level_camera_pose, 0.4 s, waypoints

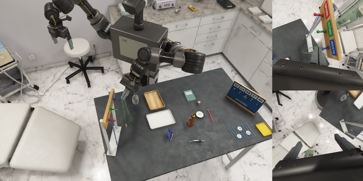R -437 757 957, 0 100 0, 89 0 -45, 110. L -78 919 683, -46 82 -35, -84 -26 48, 1. Base. Camera 2227, -1 78 62, 100 1 0
R391689489500600500589500455110 L481730421454582465416474548001 B500500500

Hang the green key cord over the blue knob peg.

R390689489 L473730422455582465416475548000
